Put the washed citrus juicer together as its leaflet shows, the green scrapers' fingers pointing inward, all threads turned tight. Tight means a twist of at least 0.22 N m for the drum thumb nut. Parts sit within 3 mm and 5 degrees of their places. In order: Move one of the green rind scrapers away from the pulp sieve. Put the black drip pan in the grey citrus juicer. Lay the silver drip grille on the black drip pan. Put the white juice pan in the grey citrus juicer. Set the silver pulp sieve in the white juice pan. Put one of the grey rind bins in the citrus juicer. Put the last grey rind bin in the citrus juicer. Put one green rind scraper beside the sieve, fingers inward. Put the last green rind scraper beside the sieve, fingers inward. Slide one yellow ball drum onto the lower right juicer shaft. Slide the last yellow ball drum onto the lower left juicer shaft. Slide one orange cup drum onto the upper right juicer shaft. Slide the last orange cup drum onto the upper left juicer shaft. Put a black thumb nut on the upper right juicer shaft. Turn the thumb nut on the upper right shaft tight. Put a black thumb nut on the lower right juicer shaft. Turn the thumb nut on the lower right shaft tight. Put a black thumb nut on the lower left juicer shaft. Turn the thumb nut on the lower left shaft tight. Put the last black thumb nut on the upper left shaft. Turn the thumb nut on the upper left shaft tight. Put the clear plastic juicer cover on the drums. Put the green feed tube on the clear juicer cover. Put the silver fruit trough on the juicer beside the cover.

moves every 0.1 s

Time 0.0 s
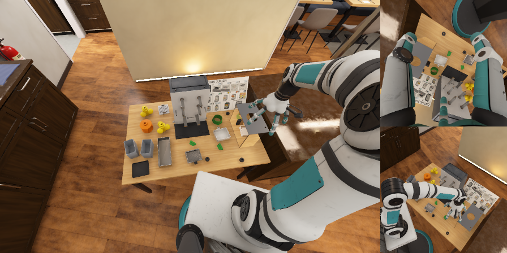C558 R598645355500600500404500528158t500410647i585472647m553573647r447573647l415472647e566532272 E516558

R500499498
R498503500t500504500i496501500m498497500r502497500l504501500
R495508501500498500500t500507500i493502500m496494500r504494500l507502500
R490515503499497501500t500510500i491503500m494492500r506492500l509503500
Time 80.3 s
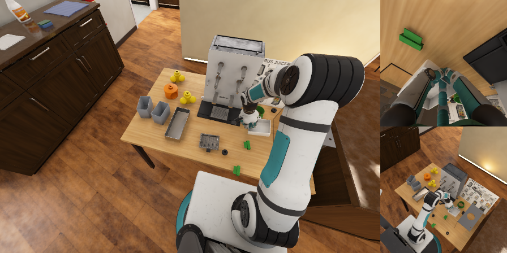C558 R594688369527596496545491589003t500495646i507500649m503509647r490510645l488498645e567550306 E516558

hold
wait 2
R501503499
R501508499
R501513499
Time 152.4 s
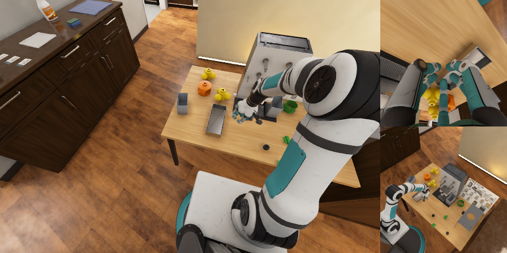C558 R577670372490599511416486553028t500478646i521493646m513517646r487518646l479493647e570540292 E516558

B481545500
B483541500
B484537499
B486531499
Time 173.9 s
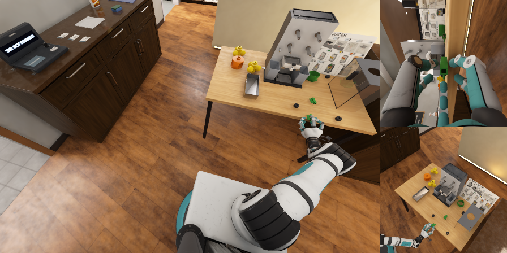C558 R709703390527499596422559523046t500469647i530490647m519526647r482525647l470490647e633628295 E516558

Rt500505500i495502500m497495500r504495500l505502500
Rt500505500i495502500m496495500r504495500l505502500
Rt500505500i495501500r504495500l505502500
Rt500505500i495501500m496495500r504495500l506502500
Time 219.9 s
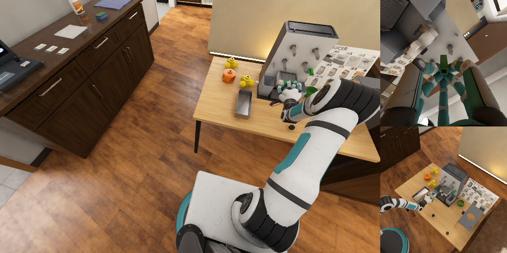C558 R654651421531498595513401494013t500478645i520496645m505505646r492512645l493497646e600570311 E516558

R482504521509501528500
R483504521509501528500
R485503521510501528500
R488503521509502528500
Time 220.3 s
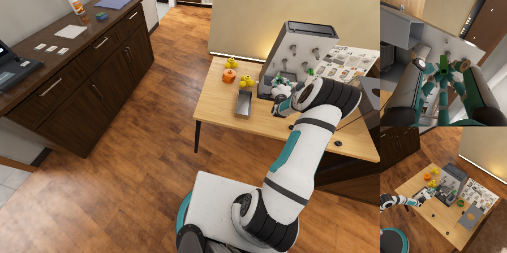C558 R647653431534499594553418480013t500478645i520496645m505505646r492512645l493497646e596573316 E516558

R492502522508502526500
R496501523507502521500
R500501523506501516500
R502499522504501510500
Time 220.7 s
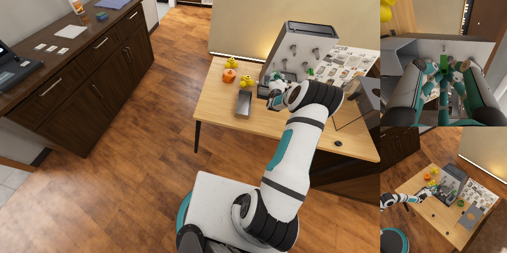C558 R646654442536500593574439471013t500478645i520496645m505505646r492512645l493497646e593578321 E516558

R504499519502501506500
R503499514
R503499509
hold
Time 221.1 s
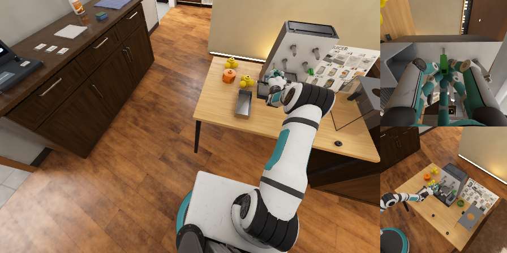C558 R647654448537500593576442470013t500478645i520496645m505505646r492512645l493497646e593583323 E516558

R500499500
hold
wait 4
R500498499501500501500
R500499500501501502500
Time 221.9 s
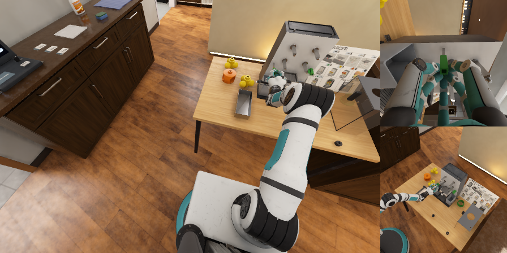C558 R647654448537500593576443470013t500478645i520496645m505505646r492512645l493497646e593583323 E516558

R501499502501502502500
R501499504502502501500
R501499505
R502500506
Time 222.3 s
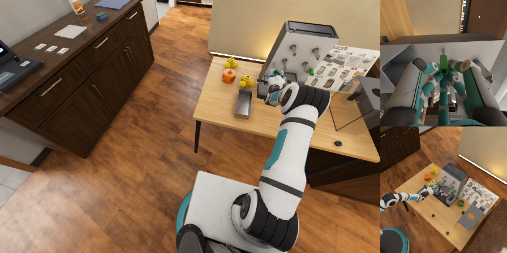C558 R648654450539499592576445467013t500478645i520496645m505505646r492512645l493497646e592585324 E516558

R502499506500500501500
R502499505
R501498503
R501499501r506494496
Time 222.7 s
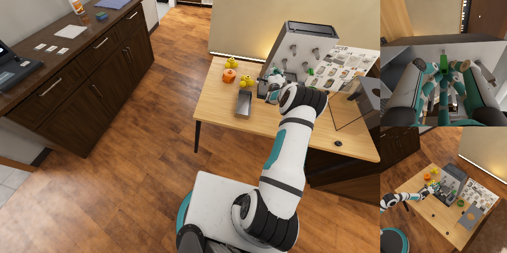C558 R648654453539499592577445467013t500478645i520496645m505505646r492512645l493497646e592587325 E516558

hold
hold
hold
hold
R501499502
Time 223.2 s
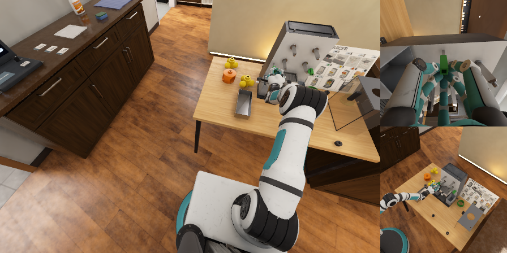C558 R648654453539499592577445467013t500478645i520496645m505506646r492512645l493497646e592587325 E516558

R502499505
R503499508
R503499510
R503499512
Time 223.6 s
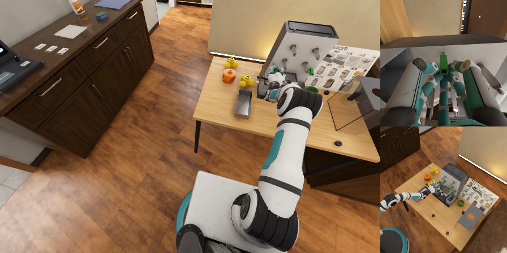C558 R650654458539499592577445467013t500478645i520496645m505506646r492512645l493497646e592591326 E516558

R504499512
R503499511500500499500
R502499508
R501499505500500499500
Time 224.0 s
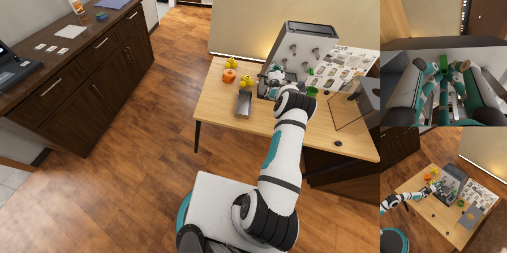C558 R651654462539499592576444467013t500479645i520496645m505506646r492512645l493497646e593596328 E516558

R501499503500500499500
hold
R500499500
hold
hold
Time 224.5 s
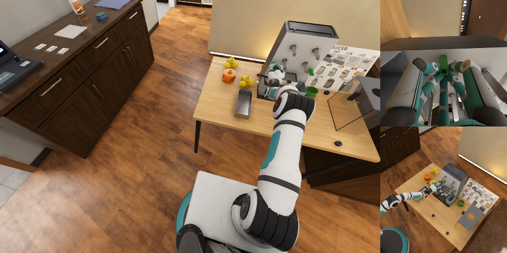C558 R651654463539498592576444467013t500479645i520496645m505506646r492512645l493497646e593597328 E516558

Rt500506497i495498498m491492493r504495497l511508492
Rt500502499i498498500m496498498r502498499l504503498
Rt500499500i500499500m500501500r500501500l499500500
Ri501499500
Rt500499500m500501500r500501500
Rt500499500i501498500r499501500l499500500
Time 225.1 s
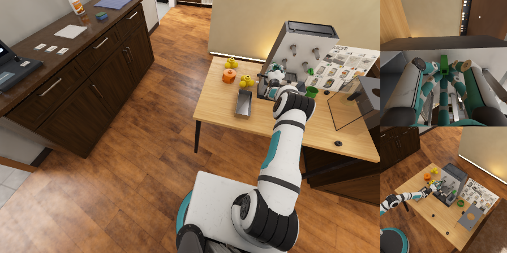C558 R651655463539499592576444467017t500477645i522497645m507507646r491514645l492496646e593598328 E516558

Rt500497500i503497500m501502500r498502500l497500500
Rt500491500i508494500m505508499r494508500l490498499
Rt500485501i513492501m510515499r492511501l484496500
Rt500488501m511516500r492511501l482494500
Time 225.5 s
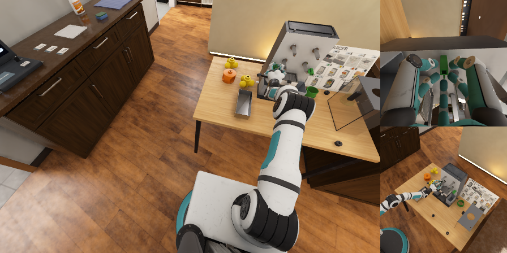C558 R651654463539499592576444467038t500466646i531491645m512516645r485521646l481494645e593597328 E516558

Rt500495501i506497501m509514501l484495501
Ri501499501
Rt500502501i498500501
Rt500503500i497501500
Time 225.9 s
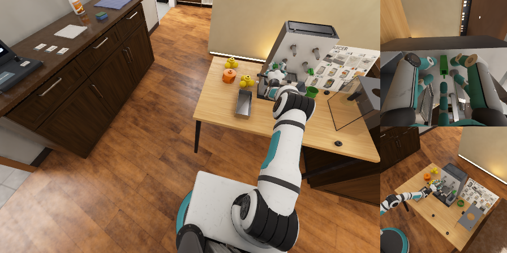C558 R651654463539499592576444467052t500464647i534489647m519527646r481526646l469490646e593597328 E516558

Rt500503500i497501500
Rt500503500
hold
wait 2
R499499496t500498500i502499500m501501500r499502500l498499500
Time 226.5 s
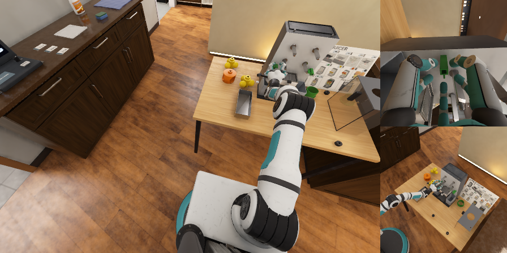C558 R651654463539498592576444467050t500467647i531490646m519527646r481527646l469490646e593597328 E516558

R498498492
R497498486
R495498481499500500500i501500500
R491499477497500500500
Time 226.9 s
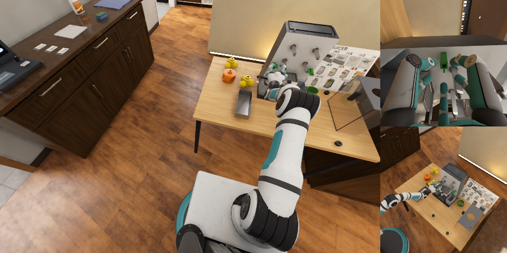C558 R650655459539499592576444467053t500465647i533489646m520528646r480528646l467489646e592591327 E516558

R487499475494499501500
R478499477489498503500
R469500480485497505500
R459501486481495506500
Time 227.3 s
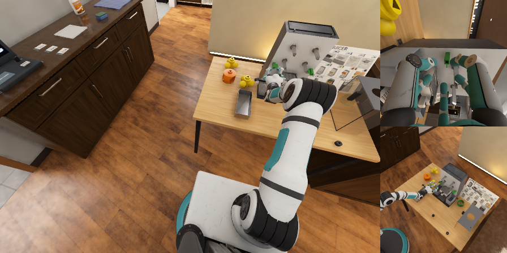C558 R640655448536515592579443478053t500465647i533489646m520528646r480528646l467489646e588576321 E516558

R451502491478494506500
R446503494477493506500
R443503497477493506500
R442502499477493506500
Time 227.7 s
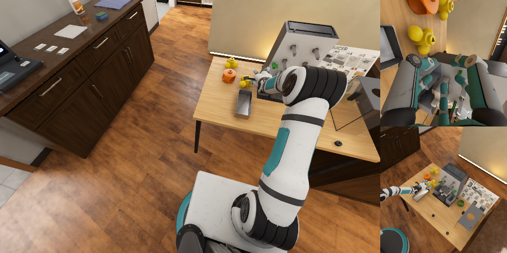C558 R617658445525547585585447505053t500465647i533489646m520528646r480528646l467489646e578563317 E516558

R442501499478493506500
R443501498478494505500
R442501497479494505500
R441500496480494504500
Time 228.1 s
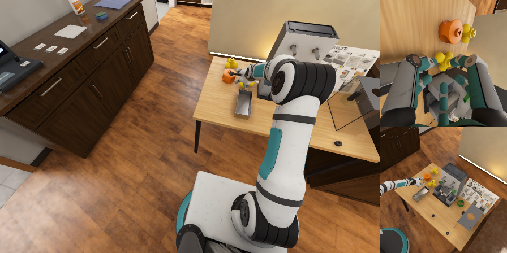C558 R591660444513574566587459529053t500465647i533489646m520528646r480528646l467489646e569560316 E516558

R442500495480495504500
R443500493480496503500
R444500491480496503500
R445499489481496503500
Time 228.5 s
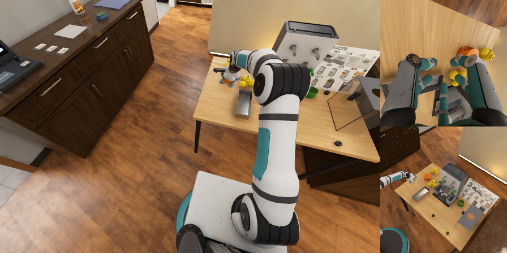C558 R565660441505591541586475545053t500465647i533489646m520528646r480528646l467489646e560564320 E516558

R445499487481496502500
R445498485482496502500
R447498484483496502500
R452498484485497501500
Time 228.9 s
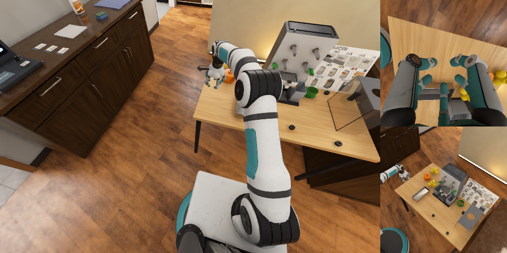C558 R543660435502598518584489554053t500465647i533489646m520528646r480528646l467489646e550573326 E516558

R459498485488497501500
R469498487491497501500
R480498490494498501500
R490499494
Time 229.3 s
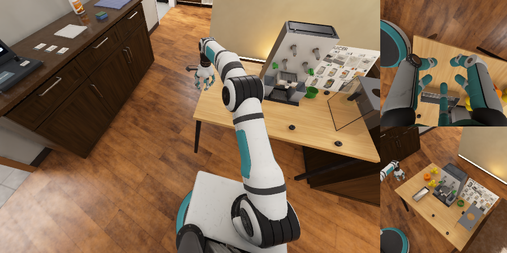C558 R526660428500600501581499559053t500465647i533489646m520528646r480528646l467489646e544579328 E516558

R498499498499500501500
hold
R501499499
hold
hold
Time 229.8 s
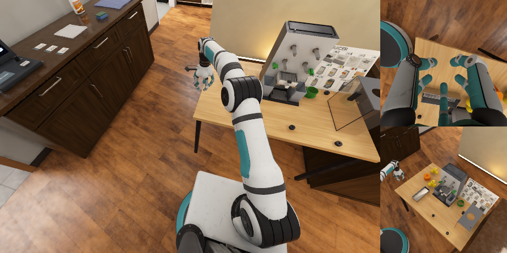C558 R525660428500600500581500559053t500465647i533489646m520528646r480528646l467489646e544580329 E516558

hold
R502499498
hold
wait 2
B501500500
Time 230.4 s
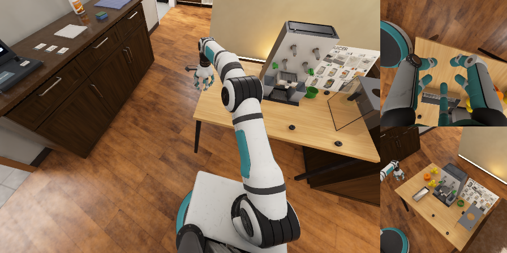C558 R525660428500600500581500559053t500465647i533489646m520528646r480528646l467489646e544580328 E516558

B504499500
B509497500
B515495500
B520494500
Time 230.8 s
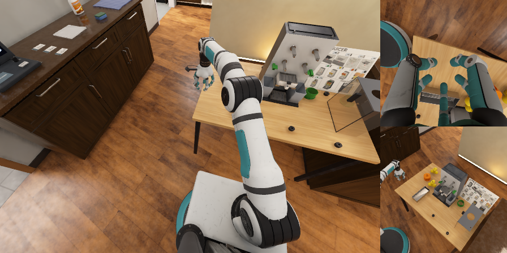C558 R526660428500600500581500559053t500465647i533489646m520528646r480528646l467489646e544580329 E516558

B524493500
R500498499 B528492500
B532490500
B536489500
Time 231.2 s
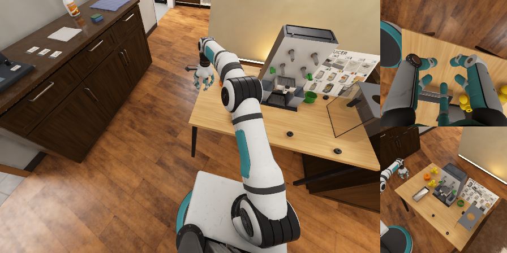C558 R525660428500600500581500559053t500465647i533489646m520528646r480528646l467489646e544580329 E516558

B540488500
B543487500
B545487500
B547486500
